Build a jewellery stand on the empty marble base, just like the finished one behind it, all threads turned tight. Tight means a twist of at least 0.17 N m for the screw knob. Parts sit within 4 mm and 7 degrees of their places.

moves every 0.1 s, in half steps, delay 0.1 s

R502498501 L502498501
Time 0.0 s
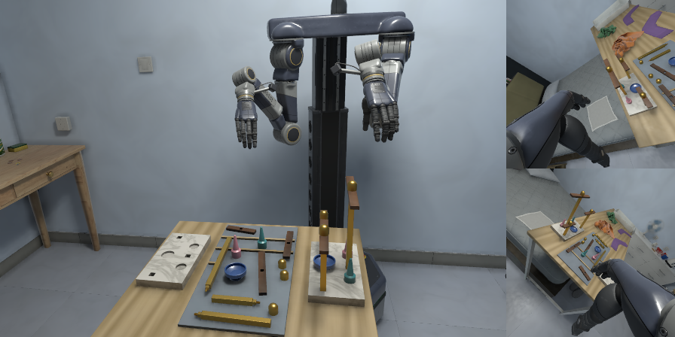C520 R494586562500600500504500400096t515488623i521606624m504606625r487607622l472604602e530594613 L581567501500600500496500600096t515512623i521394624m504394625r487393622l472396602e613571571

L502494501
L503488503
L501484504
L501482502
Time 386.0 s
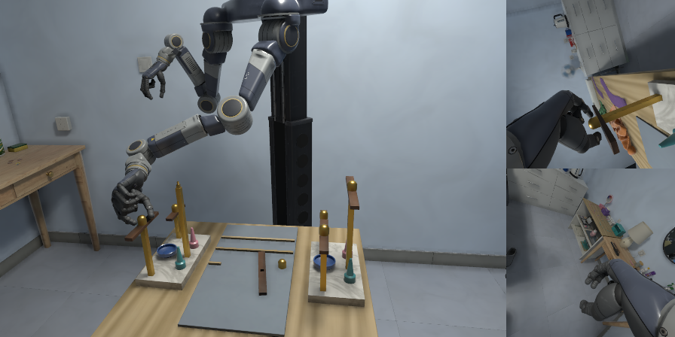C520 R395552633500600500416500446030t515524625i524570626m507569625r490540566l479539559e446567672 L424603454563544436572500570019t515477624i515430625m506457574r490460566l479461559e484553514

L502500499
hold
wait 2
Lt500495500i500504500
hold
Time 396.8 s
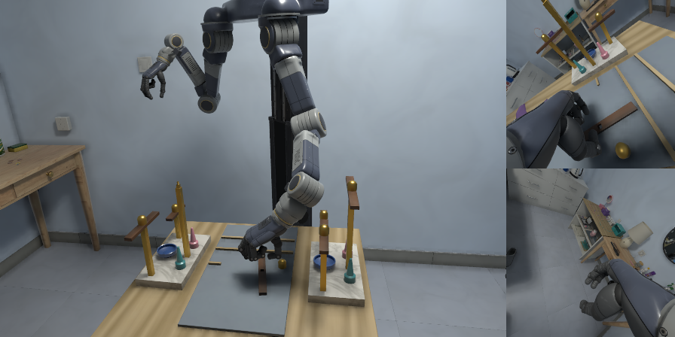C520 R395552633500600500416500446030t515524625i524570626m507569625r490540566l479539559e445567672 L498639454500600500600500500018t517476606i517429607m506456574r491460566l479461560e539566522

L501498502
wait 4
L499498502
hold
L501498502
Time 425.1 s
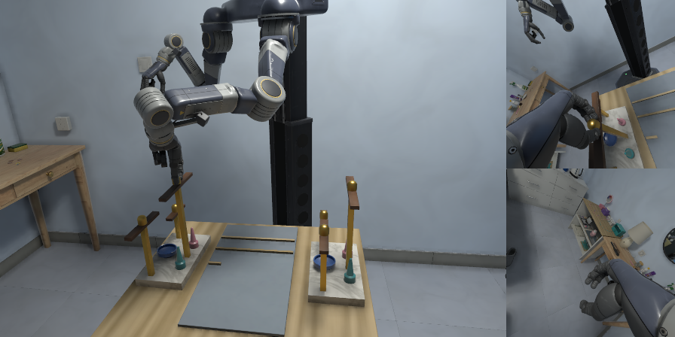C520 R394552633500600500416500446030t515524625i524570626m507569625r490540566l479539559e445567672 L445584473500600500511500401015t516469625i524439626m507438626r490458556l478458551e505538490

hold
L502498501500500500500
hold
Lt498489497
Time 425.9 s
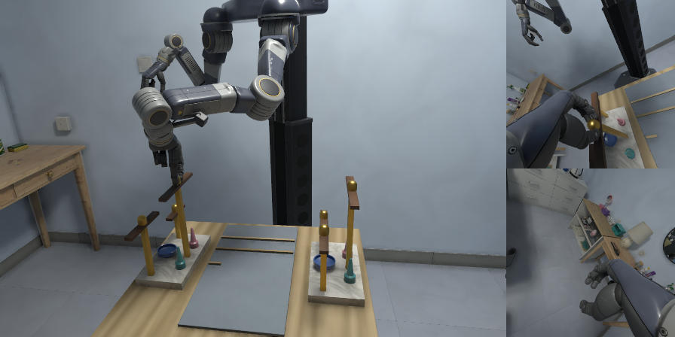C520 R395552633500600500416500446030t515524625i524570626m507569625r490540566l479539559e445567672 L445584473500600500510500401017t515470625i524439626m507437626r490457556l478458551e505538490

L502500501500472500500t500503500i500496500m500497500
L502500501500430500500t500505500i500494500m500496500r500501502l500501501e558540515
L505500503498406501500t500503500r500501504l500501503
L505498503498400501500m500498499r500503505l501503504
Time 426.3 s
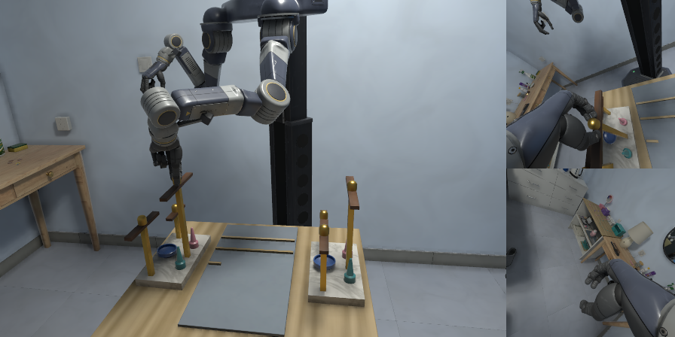C520 R394552633501600500416501446030t515524625i524570626m507569625r490540566l479539559e445567672 L445584473501600500544500410027t515475625i524433626m507432626r490458557l478459552e515546494

L502498501501398502500r500501506l501501505
L501498502501398502500
L499500502500398500500r500499503l500500503e538556568
L499498502500398500500r500500502
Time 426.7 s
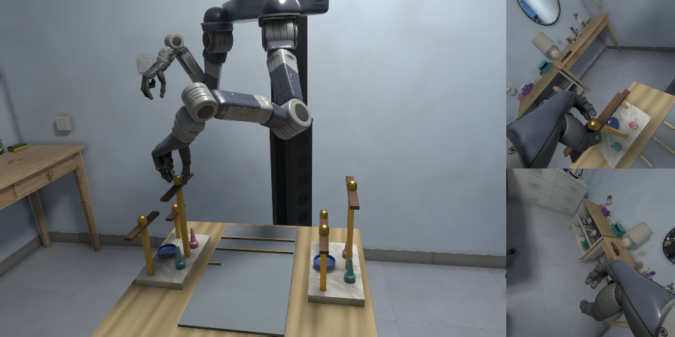C520 R395552633500600500416500446030t515524625i524570626m507569625r490540566l479539559e445567672 L446584473500600500591500458029t515475625i524431626m507431625r490460563l479461557e524557504

L501498502500398500500r500500502l500500502
L501498504500398500500
L501498504500398500500
L501500502500398500500
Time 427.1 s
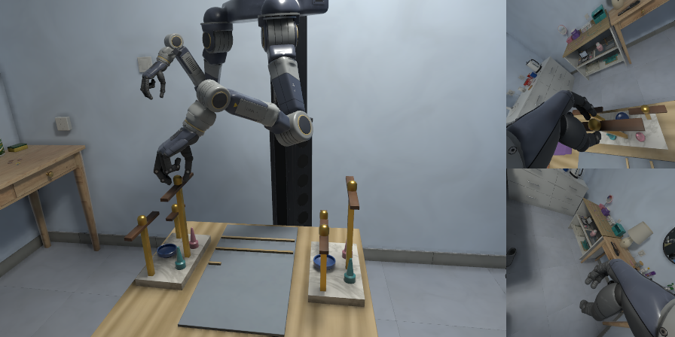C520 R395552633500600500416500446030t515524625i524570626m507569625r490540566l479539559e445567672 L445584473500600500590500544029t515475625i524431626m507431625r490459566l478461559e526569523

L501502502499398498500e471508514
L501502502499398498500
L502500499499398498500
L502500499500398500500
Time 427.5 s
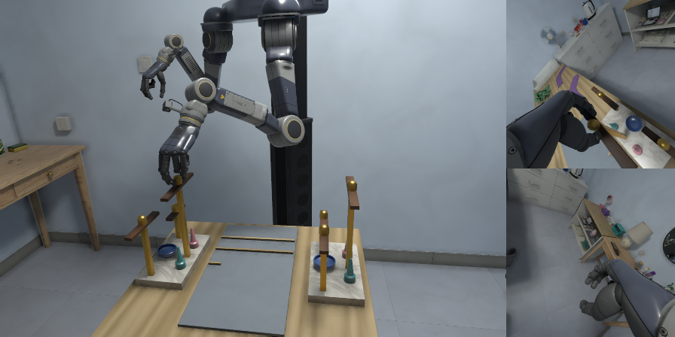C520 R395552633500600500416500446030t515524625i524570626m507569625r490540566l479539559e445567672 L445584474500600500533500594029t515475625i524431626m507431625r490459566l478461559e517569524

L501498502500424500500
L501498502499466498500
hold
hold
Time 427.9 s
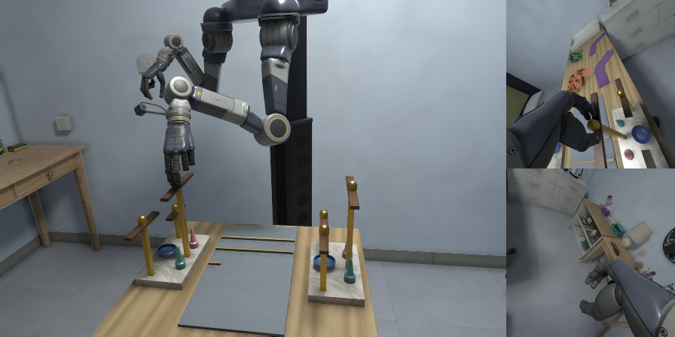C520 R394552633500600500416500446030t515524625i524570626m507569625r490540566l479539559e445567672 L445584473500600499489501599029t515475625i524431626m507431625r490459566l478461559e511567520

hold
hold
Lt500493499i500507499m500504500
hold
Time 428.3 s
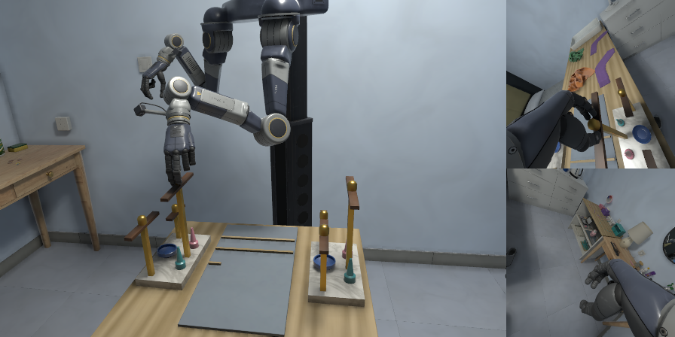C520 R395552633500600500416500446030t515524625i524570626m507569625r490540566l479539559e445567672 L445584473500600500489500599029t515475625i524431626m507431625r490459566l478461559e511567520

Lt500494500i500506500m500505501
Lt500496500i500504500m500505500
Lt500502500i500505500m500501500
L502500499500506500500t500496499i499502499m499502499
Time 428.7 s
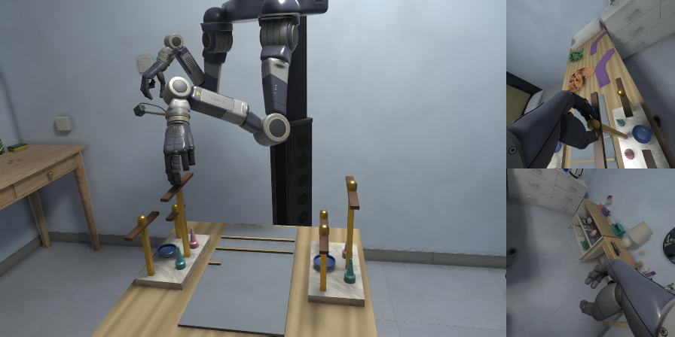C520 R395552633500600500416500446030t515524625i524570626m507569625r490540566l479539559e445567672 L445584473500600500489500599018t515470625i524439626m507436626r490459566l478461559e511567520

L502500499502542499500t501490497i499503499m499504498r500500498l500500498e533508507
L502500501502582499500t501485496i499503499m500505498r500500497l501500497
L504500501501598502500t501489497i499504499
L504498501501600502500t500489497i499505498m500506498r500500497l501499497e548508518
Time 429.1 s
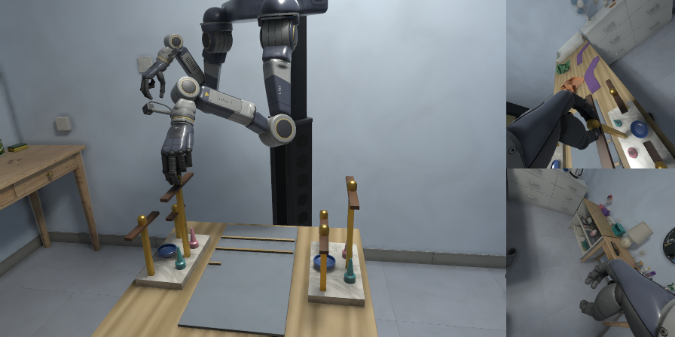C520 R394552633500600500416500446030t515524625i524570626m507569625r490540566l479539559e445567672 L445584473501600501531499595015t516468624i524439626m506437625r490459563l479461557e520570524

L502498501500602500500t499488497i499506498r500500497
L500498500499602502500t499487496l500500498
L500498500501602502500r500500497l500500498
L502498499501602502500l500500498
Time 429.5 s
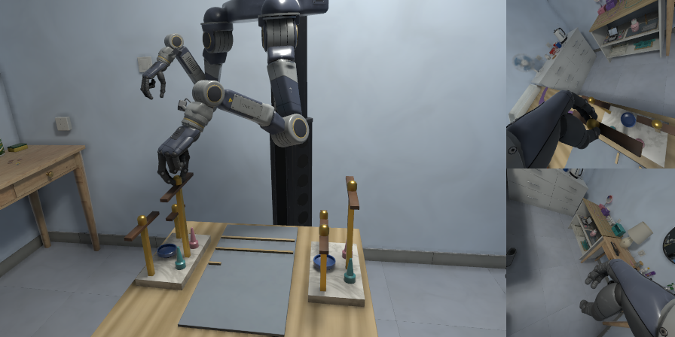C520 R395552633500600500416500446030t515524625i524570626m507569625r490540566l479539559e445567672 L445584474501600500584499555015t516468624i524440625m506437625r490459560l479460555e525569523

L504498499501600502500m500507497r500499497l500499498
L504498499500600500500e498448419
L502498501502602499500
L502498501502602499500t498488496r499499499l500499499
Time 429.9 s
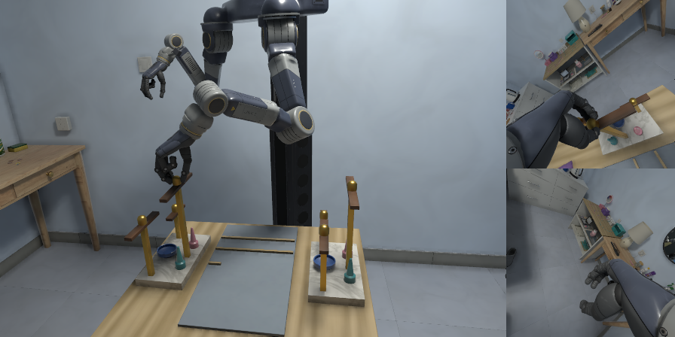C520 R395552633500600500416500446030t515524625i524570626m507569625r490540566l479539559e445567672 L445585473501600499598499481014t516468624i524440625m506437625r490459557l479459552e527560508

L501498502501602502500
L501498502501600502500
L501498502500600500500
L501496502500594500500
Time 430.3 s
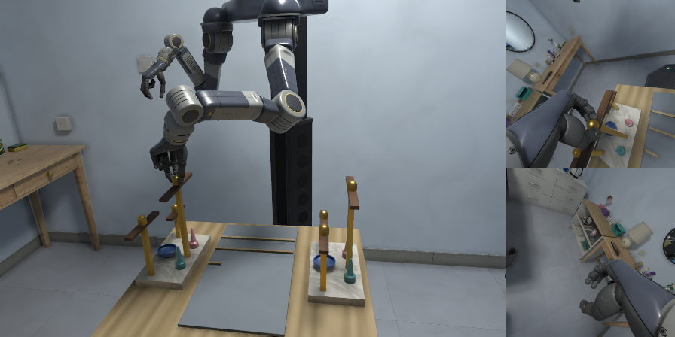C520 R395552633500600500416500446030t515524625i524570626m507569625r490540566l479539559e445567672 L445585473500600500557500418015t515468624i524440625m506437625r490458556l478458551e517547494

L501496502500558500500
L502496501500520500500
hold
hold
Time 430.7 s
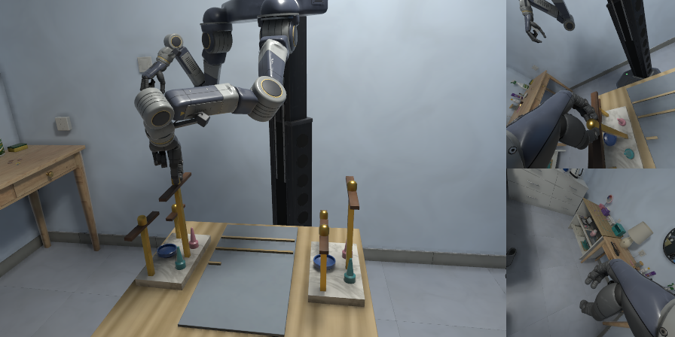C520 R394552633500600500416501446030t515524625i524570626m507569625r490540566l479539559e445567672 L445584473500600501515501401015t515468624i524440625m506437625r490458556l478458551e506538490

hold
hold
Lr500499499
L501498502t500494498i500502499m500503499
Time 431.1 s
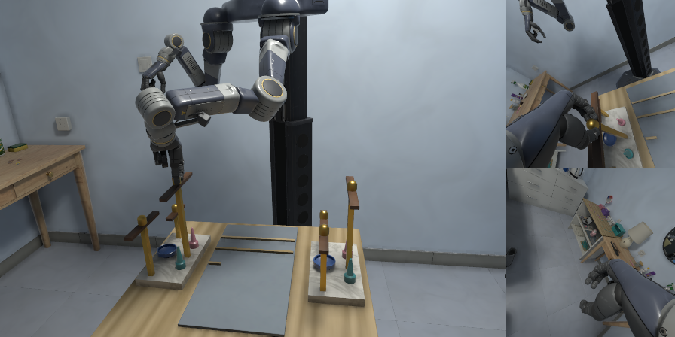C520 R395552633500600500416500446030t515524625i524570626m507569625r490540566l479539559e445567672 L445584473500600501515500401015t515468624i524440625m506437625r490458556l478458551e506538490

Lt500501500i500499500m500499500r500501500
Lt500502500i500498500m500498500r500501500
L502498501500492500500t500503500i500497500m500497500
L501500502498456501500t500503500i500496500m500497500e537522506
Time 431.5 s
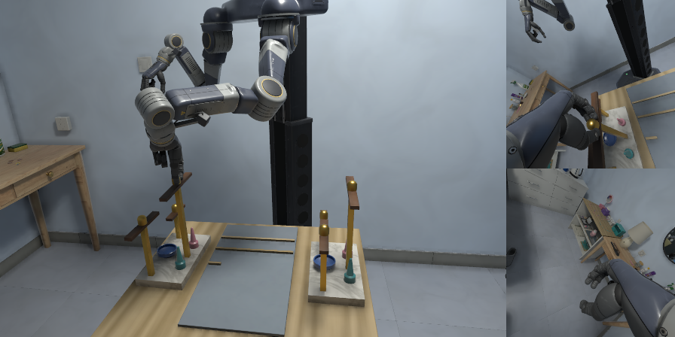C520 R395552633500600500416500446030t515524625i524570626m507569625r490540566l479539559e445567672 L445584473500600500516500401019t515470624i524438625m506435625r490458556l478458551e507538490

L502500501498418501500t500504500i500494500m500496500r500501502l500501502
L505500503500402500500m500499500r500501506l501502503
L503498503501400502500l501502505
L501498502501400502500l500500504
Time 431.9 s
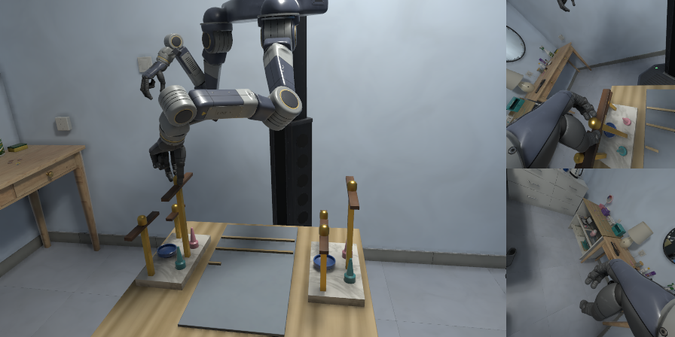C520 R395552633500600500416500446030t515524625i524570626m507569625r490540566l479539559e445567672 L445585473501600500562499422027t515474624i524433625m506431625r490459559l478459553e518548495

L501498502500398500500r500500502l500500503e545558564
L501500502500398500500r500500502
L501498504500400500500r500500502l500500502
L501498504500400500500r500500502
